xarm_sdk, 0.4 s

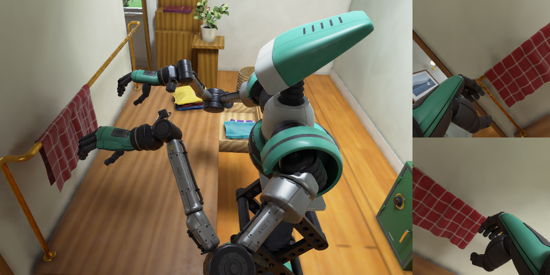R 538 -151 1234, 58 -2 -82, 82 -4 58, 43, tips 15 18 124, 21 76 125, 4 76 125, -12 76 121, -28 79 109. L 550 161 1227, 57 -3 -82, -82 5 -57, 43, tips 15 -18 125, 21 -76 126, 4 -76 126, -12 -76 122, -27 -78 109. Base. Camera 262 763 1737, 0 -81 -59, -100 -2 2
right.set_servo_cartesian([538.2, -151.4, 1233.9, 144.8, -0.4, 87.2])
right.set_gripper_position(385)
right.move_thumb(15.1, 17.5, 124.2)
right.move_index(20.9, 76.2, 125.0)
right.move_middle(3.9, 75.8, 125.0)
right.move_ring(-12.3, 76.3, 121.4)
right.move_little(-27.9, 78.6, 108.9)
left.set_servo_cartesian([550.3, 160.6, 1226.7, -144.9, 0.3, -93.0])
left.set_gripper_position(384)
left.move_thumb(15.0, -17.9, 124.5)
left.move_index(21.2, -76.4, 126.0)
left.move_middle(4.0, -76.0, 125.6)
left.move_ring(-12.5, -76.3, 121.9)
left.move_little(-27.5, -78.4, 108.8)
base.move(0.0, 0.0, 0.0)

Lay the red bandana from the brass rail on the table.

right.set_servo_cartesian([544.7, -154.5, 1243.0, 146.5, -0.3, 87.2])
right.set_gripper_position(418)
right.move_thumb(15.2, 16.4, 124.2)
right.move_index(20.9, 78.2, 125.0)
right.move_middle(3.9, 77.8, 125.0)
right.move_ring(-12.3, 79.3, 121.4)
right.move_little(-27.9, 80.6, 108.9)
left.set_servo_cartesian([559.5, 153.3, 1239.0, -143.8, 0.3, -93.0])
left.set_gripper_position(425)
left.move_thumb(15.0, -14.9, 124.5)
left.move_index(21.2, -78.4, 126.0)
left.move_middle(4.0, -78.0, 125.6)
left.move_ring(-12.5, -79.3, 121.9)
left.move_little(-27.5, -80.4, 108.8)
